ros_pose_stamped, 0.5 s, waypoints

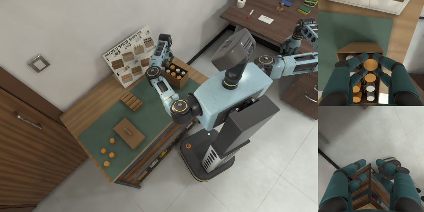R 189 -647 169, 0 0 -100, -95 32 0, 20, tips 19 -18 131, 19 18 131, -19 18 131, -19 -18 131. L 586 47 134, 1 0 -100, 38 -92 1, 8, tips 19 11 131, 19 -13 131, -19 -14 131, -19 13 131. Base. Camera -236 411 1148, 46 -12 -88, -46 -88 -12
right_pose: {position: {x: 0.1892, y: -0.6470, z: 0.1689}, orientation: {x: 0.585, y: -0.811, z: -0.001, w: 0.002}}
right_gripper: {position: 0.0201}
right_thumb: {thumb_x: 0.0185, thumb_y: -0.0180, thumb_z: 0.1309}
right_index: {index_x: 0.0186, index_y: 0.0183, index_z: 0.1313}
right_middle: {middle_x: -0.0186, middle_y: 0.0178, middle_z: 0.1312}
right_ring: {ring_x: -0.0186, ring_y: -0.0179, ring_z: 0.1311}
left_pose: {position: {x: 0.5862, y: 0.0472, z: 0.1336}, orientation: {x: 0.981, y: 0.196, z: 0.006, w: 0.002}}
left_gripper: {position: 0.0077}
left_thumb: {thumb_x: 0.0189, thumb_y: 0.0106, thumb_z: 0.1309}
left_index: {index_x: 0.0186, index_y: -0.0133, index_z: 0.1307}
left_middle: {middle_x: -0.0186, middle_y: -0.0141, middle_z: 0.1308}
left_ring: {ring_x: -0.0186, ring_y: 0.0126, ring_z: 0.1306}
base: {forward: 0.0000, left: 0.0000, turn_left: 0.000}

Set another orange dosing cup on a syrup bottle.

right_gripper: {position: 0.0202}
right_index: {index_x: 0.0186, index_y: 0.0184, index_z: 0.1313}
right_middle: {middle_x: -0.0186, middle_y: 0.0179, middle_z: 0.1312}
right_ring: {ring_x: -0.0186, ring_y: -0.0180, ring_z: 0.1311}
left_pose: {position: {x: 0.5848, y: 0.0473, z: 0.1315}, orientation: {x: 0.981, y: 0.196, z: 0.000, w: 0.002}}
left_gripper: {position: 0.0054}
left_thumb: {thumb_x: 0.0189, thumb_y: 0.0126, thumb_z: 0.1299}
left_index: {index_x: 0.0186, index_y: -0.0133, index_z: 0.1297}
left_middle: {middle_x: -0.0186, middle_y: -0.0131, middle_z: 0.1298}
left_ring: {ring_x: -0.0186, ring_y: 0.0126, ring_z: 0.1296}
base: {forward: -0.0001, left: 0.0001, turn_left: 0.000}
